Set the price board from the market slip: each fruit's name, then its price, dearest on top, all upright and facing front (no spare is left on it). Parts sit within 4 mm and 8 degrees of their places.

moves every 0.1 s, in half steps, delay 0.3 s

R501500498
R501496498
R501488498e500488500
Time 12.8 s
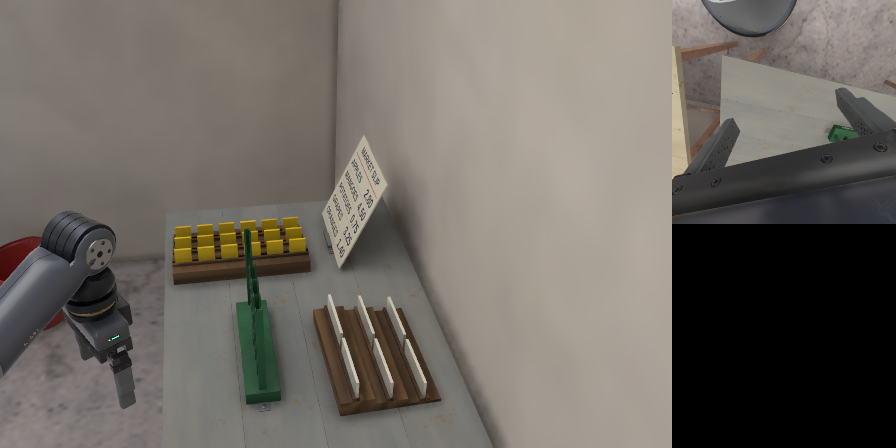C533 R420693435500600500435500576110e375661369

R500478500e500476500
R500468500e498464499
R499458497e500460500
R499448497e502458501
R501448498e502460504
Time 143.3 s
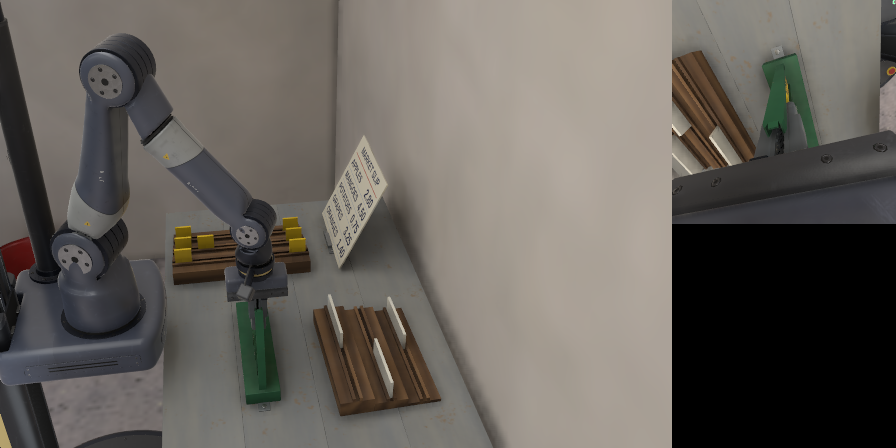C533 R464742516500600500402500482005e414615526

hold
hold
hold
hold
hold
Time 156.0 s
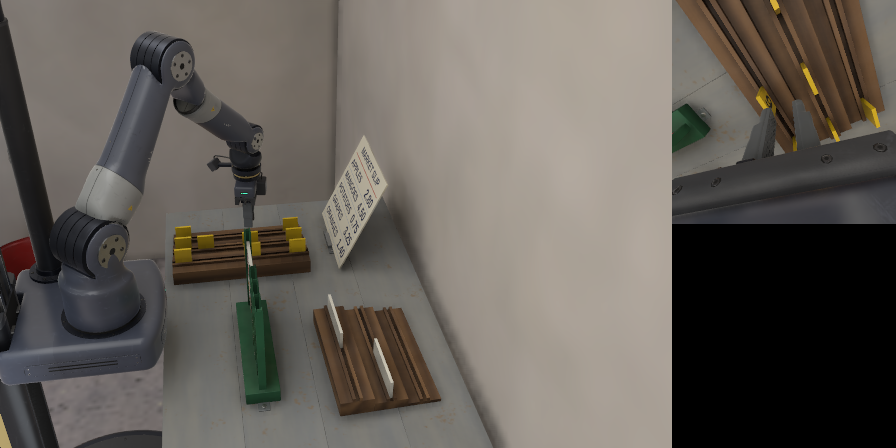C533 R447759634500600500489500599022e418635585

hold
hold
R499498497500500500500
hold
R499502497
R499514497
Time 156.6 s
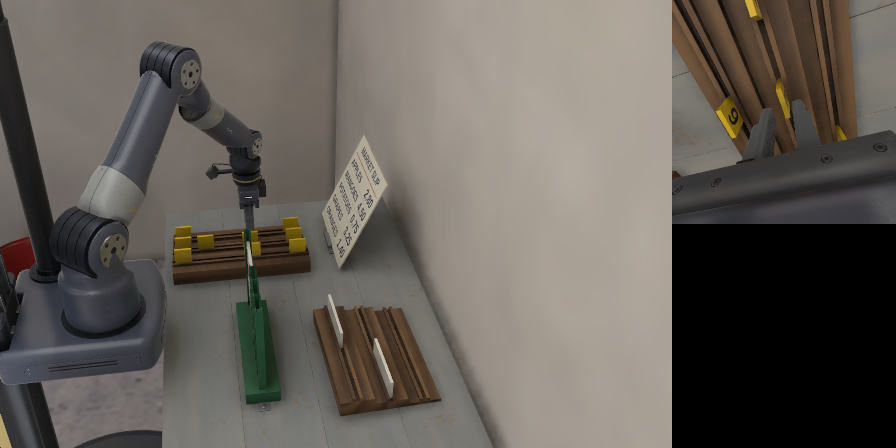C533 R447762637501600500482500598022e418640589

R499528497
R499536497
R499538497
R500528500
R500518500
hold
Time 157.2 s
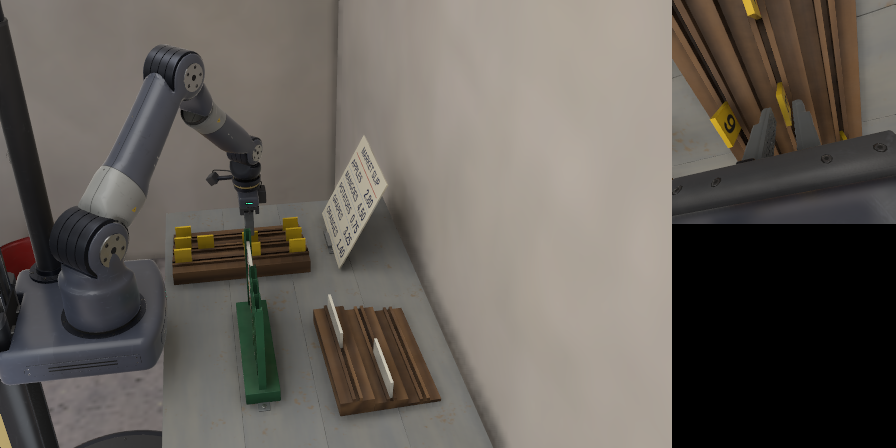C533 R447769637501600500482500598022e420644593

hold
R499498497500500500478
hold
hold
hold
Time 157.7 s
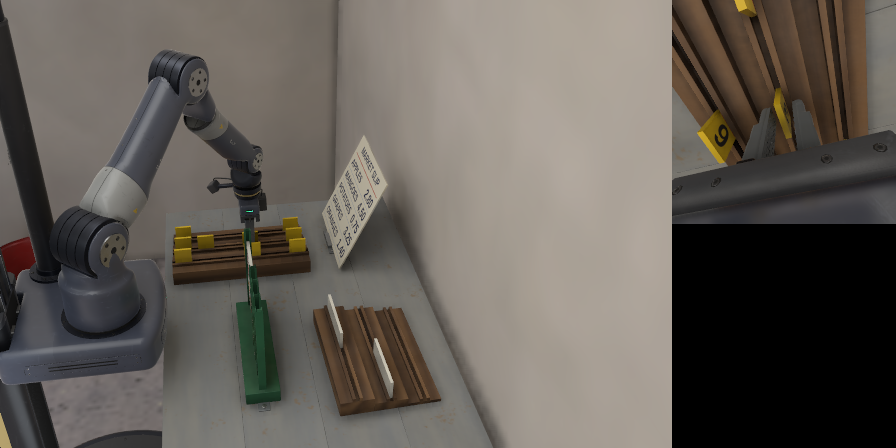C533 R447772637501600500482500598017e421646594

hold
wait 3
R499490497
R499476497
R500446496
R501420491500496500500
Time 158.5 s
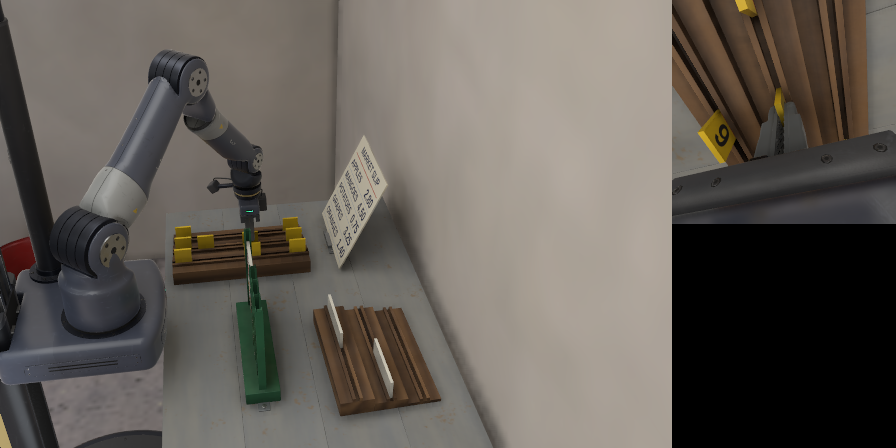C533 R447772637501600500482500598005e421645593

R503404469500486500500
R506404443500474500500
R509408424500466500500
R512412411499462502500
R513412405499458502500
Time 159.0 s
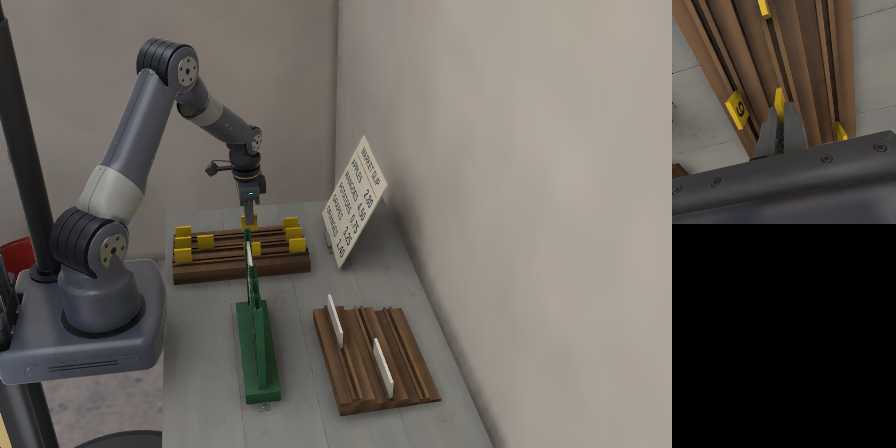C533 R448753633501600501475500597005e416631581

R513412405498456499500
R512416407498458499500
R511416404497456501500
R512424400497456501500
R515432394500452500500
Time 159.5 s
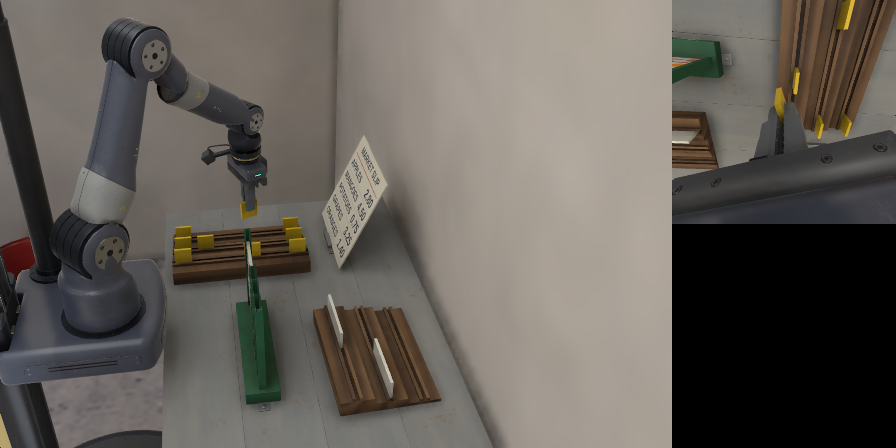C533 R451729609501600501441500581005e406616556

R514458392500450500500
R515482390498450499500
R516496388498450499500
R517500387498450499500
R517500387498448499500
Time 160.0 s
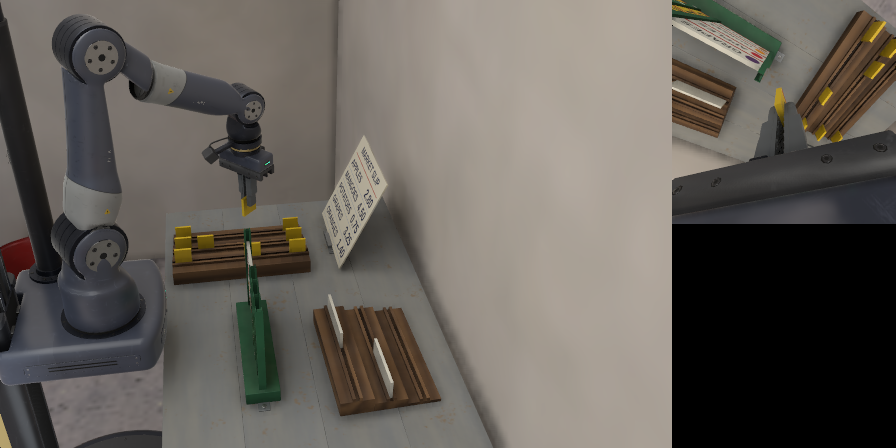C533 R454713581500600501412500548005e394611537

R517500387497448501500
R516500393497452501500
R514500403498456499500
R511500432498468499500
R507502462498482499500
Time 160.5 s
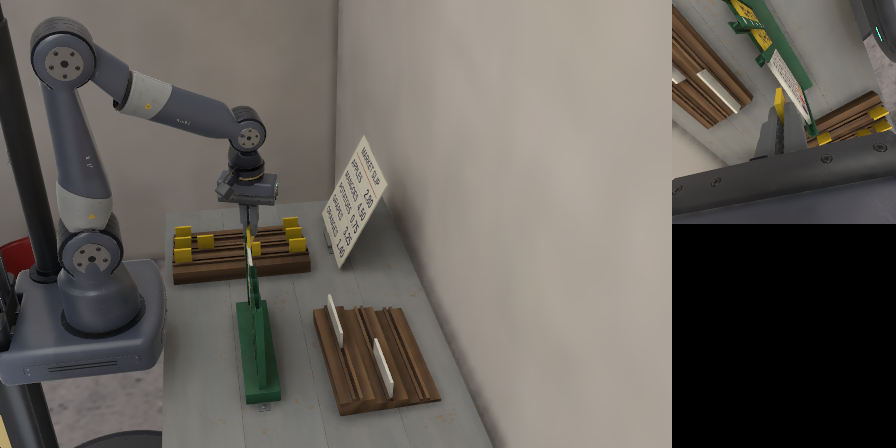C533 R459713548500600501400500498005e388611532

R503502483
R501500494
hold
hold
R500510500
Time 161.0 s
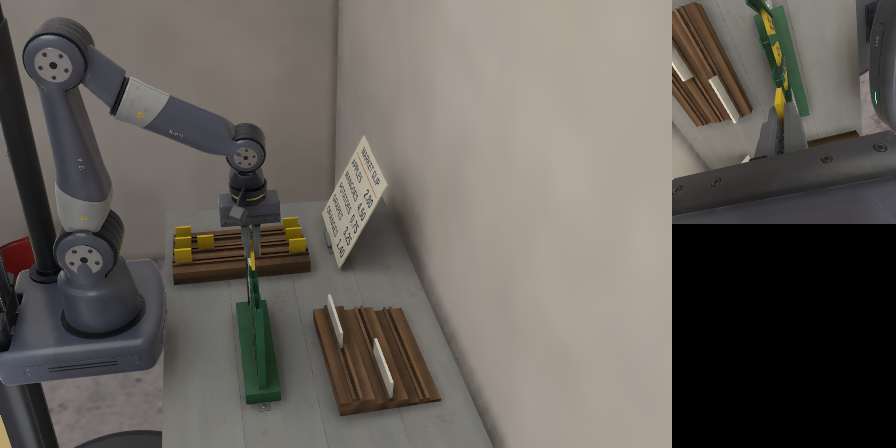C533 R460713538501600500402501482005e388611532

R500520500
R500526500
R500526500
R500532500
R500540500
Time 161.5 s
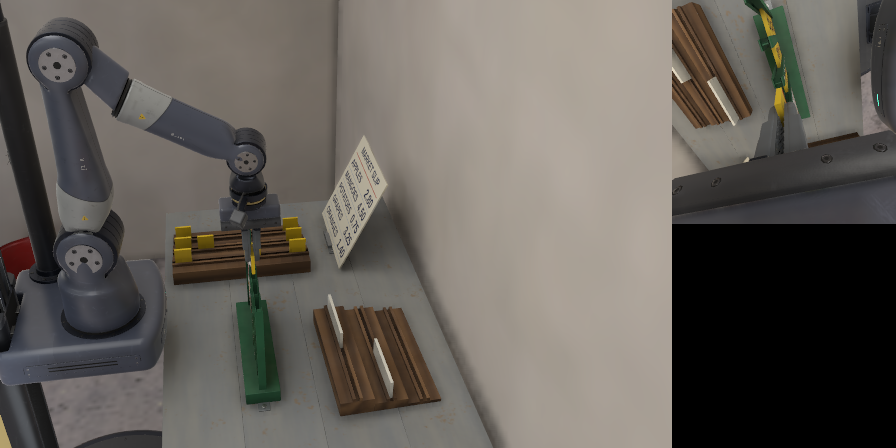C533 R460717539500600500402500482005e390611532

R500556500
R501566498
R499558497
R498540499
R498524499
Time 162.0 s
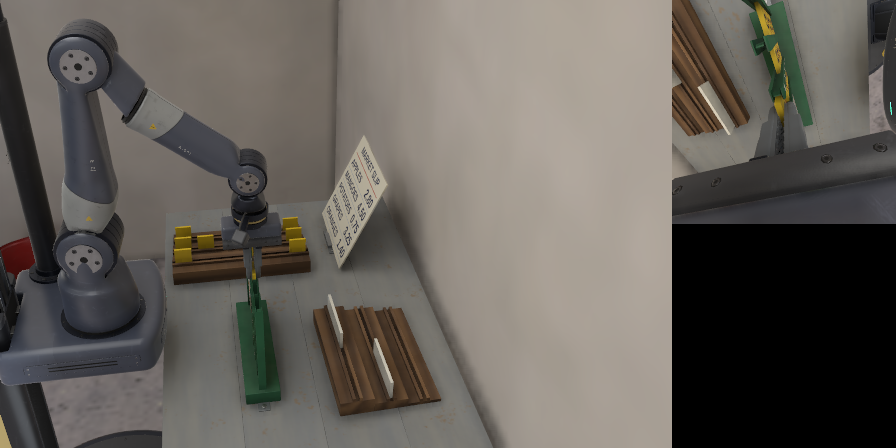C533 R460732539500600500402500482005e401612533

R500516500500500500517
R500508500
hold
hold
hold
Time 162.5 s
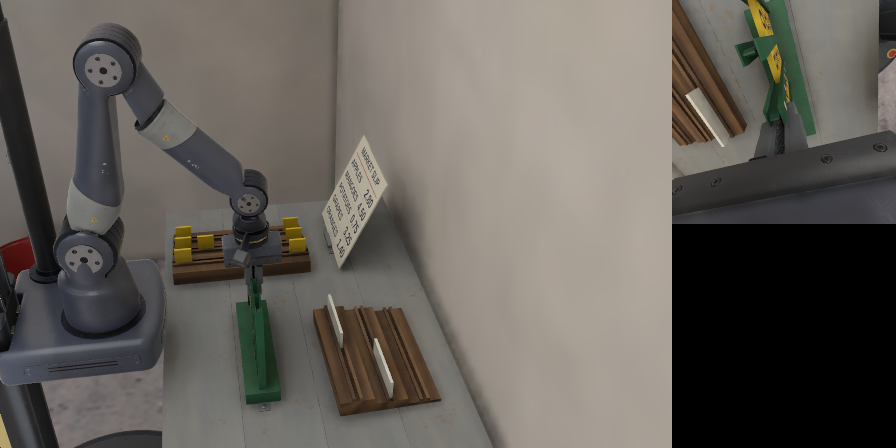C533 R460737539500600500402500483014e407613534

hold
R499488497
R498472499
R500444500
R501422505500502500500
R503424523500510500500
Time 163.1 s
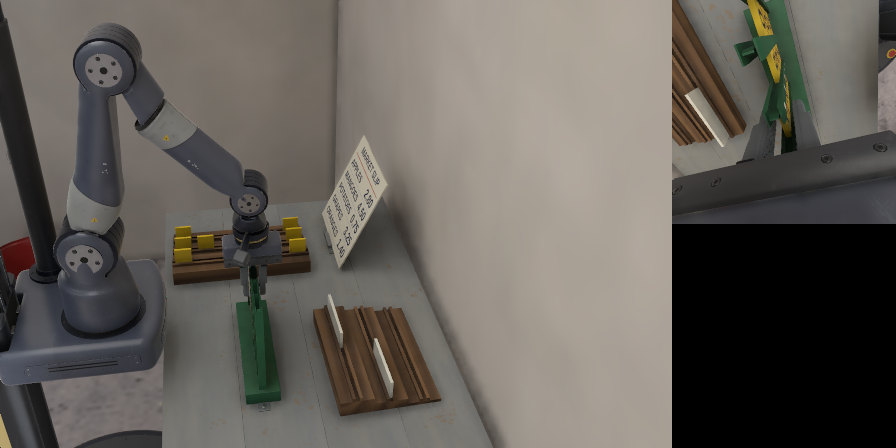C533 R460735539500600500402500483022e404612533

R506440548500520500500
R511468579500534500500
R513490602500546500500
R516500613502550501500
R517500615502550501500
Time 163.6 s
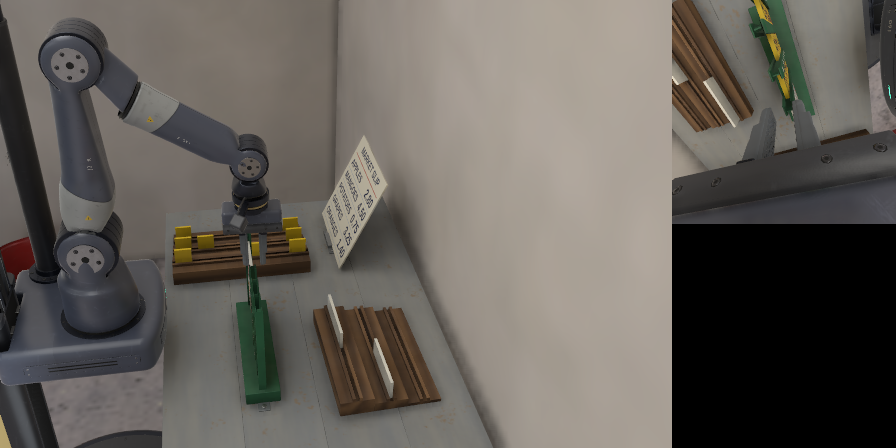C533 R461717549501600500400501498022e394611533

R516502617502552501500
R515506614502550501500
R516522613503550499500
R517542615501550498500
R515562610501548498500
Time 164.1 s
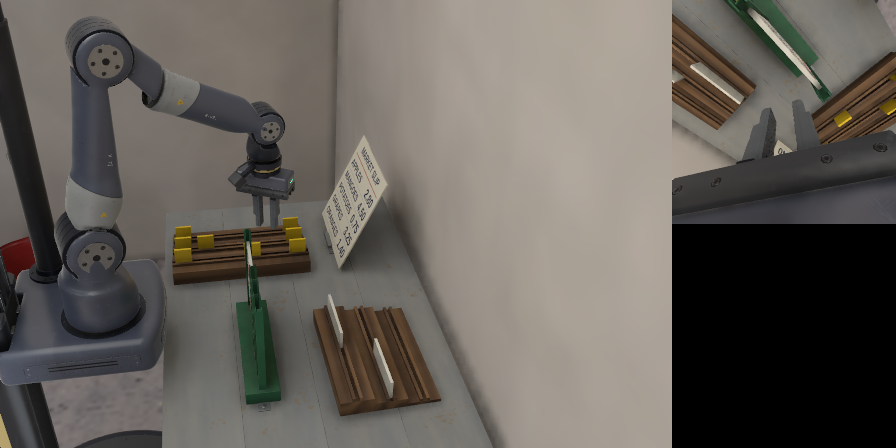C533 R465717577500600500408500539022e405613544

R514578604503546499500
R514586600503546499500
R514588600502546501500
R514586600502544501500
R513586602503544499500
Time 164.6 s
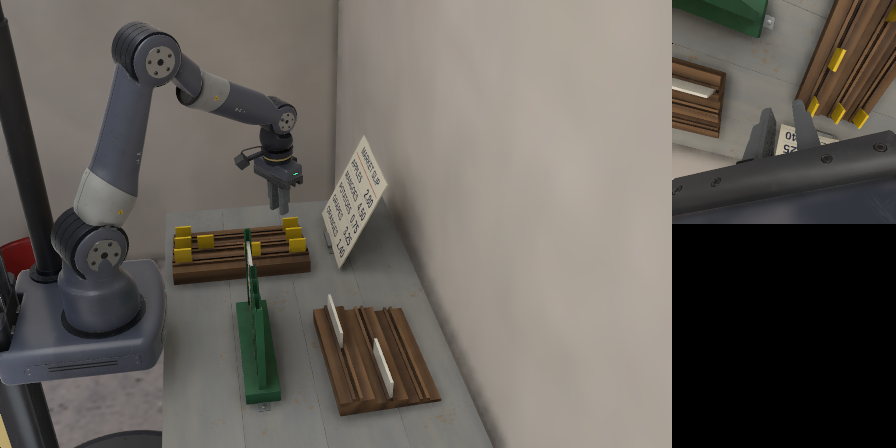C533 R470735610501600500438501578022e420624565

R514584597503544499500
R512580592501542498500
R510560565501530498500
R506534536503516499500
R503514514503508499500
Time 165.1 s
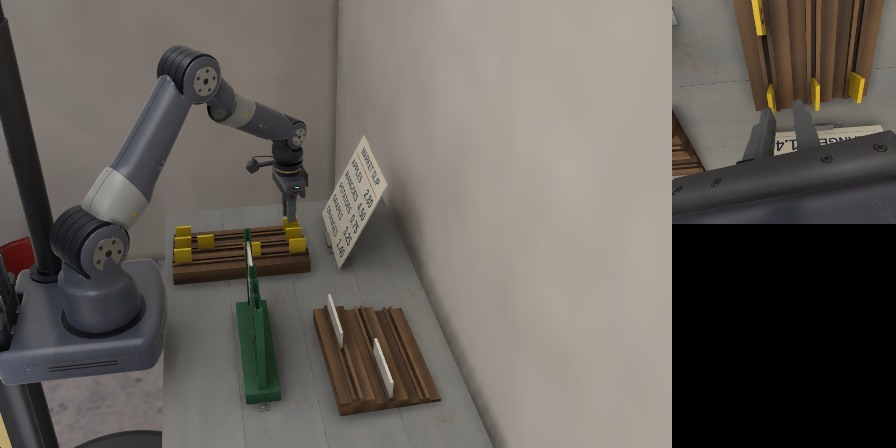C533 R473755635500600500471500596022e431646587

hold
hold
hold
hold
hold
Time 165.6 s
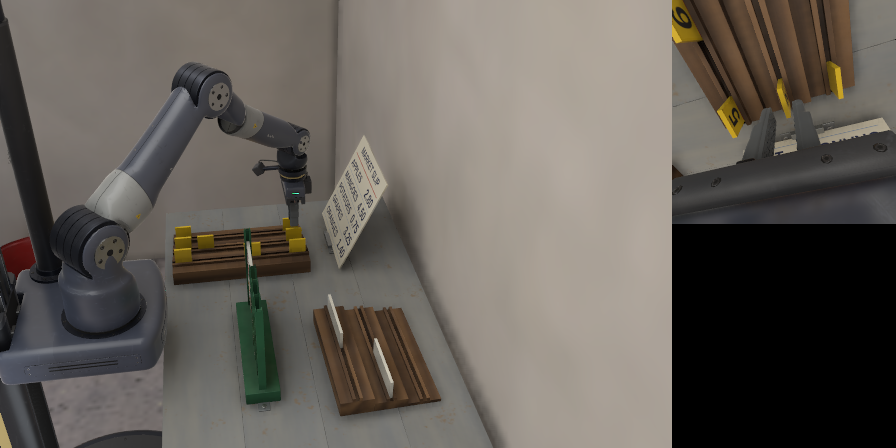C533 R475762642500600500482500598022e432651591

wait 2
R499514497
R499530497
R499536497
R498536499
R498526499
R498516499
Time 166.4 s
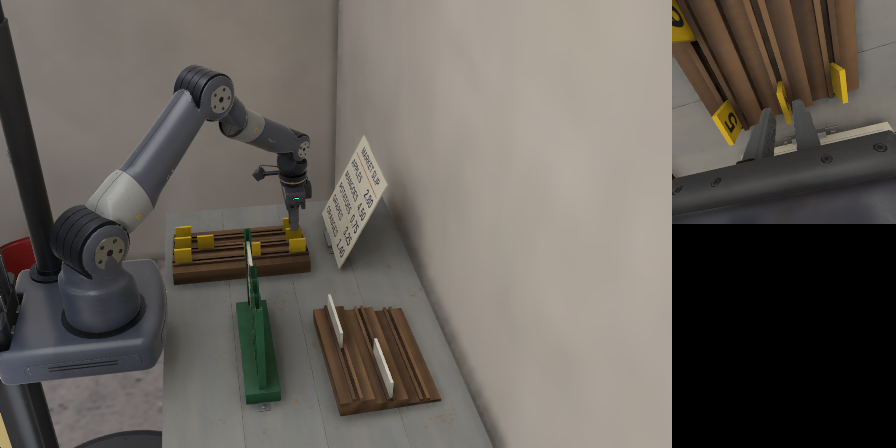C533 R475767642500600500482500598022e433654592

R499506497
hold
hold
R498498499500500500478
hold
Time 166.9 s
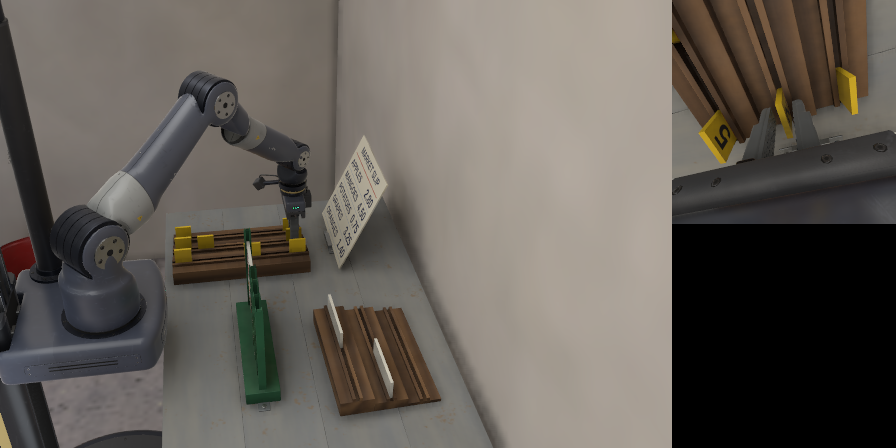C533 R475772642501600500482500598022e434656593

hold
hold
hold
hold
hold
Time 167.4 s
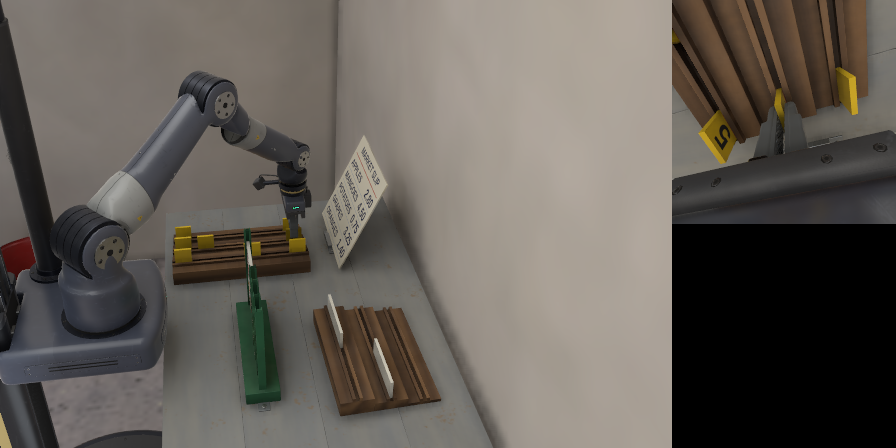C533 R475772642500600500482500598005e434657593

hold
R499488497
R499472497
R500444496
R497418489500496500500
R495402466500486500500
R492400439500476500500
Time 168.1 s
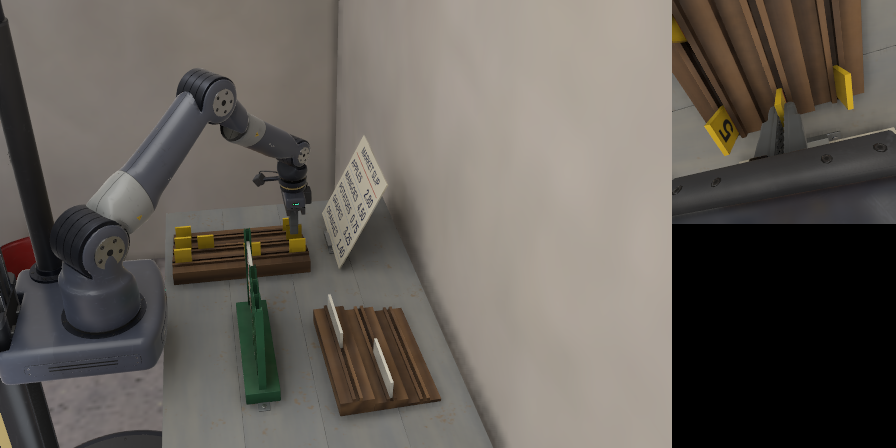C533 R475766642501600500482500598005e433653592

R491406418500470500500
R489408407500464500500
R488412404497464501500
R489410402497462501500
R489412402499462502500
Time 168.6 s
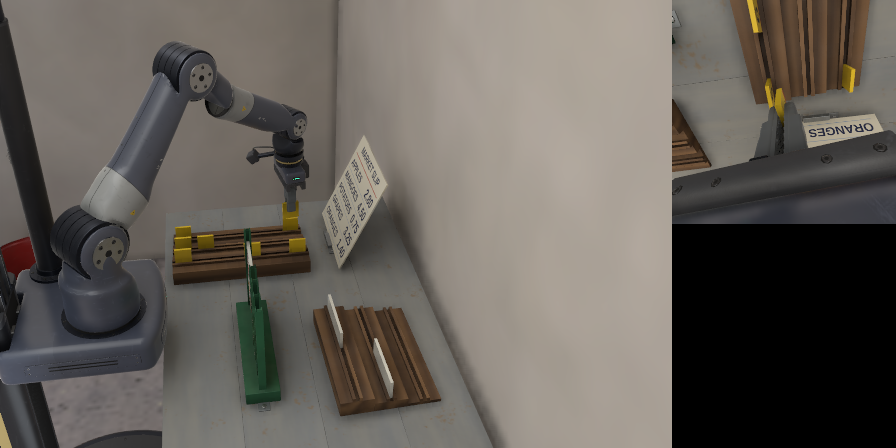C533 R472738623501600501457499590005e425632575

R490414400500462500500
R489424395498460499500
R488440392497458501500
R488466388499456502500
R488488385500456500500
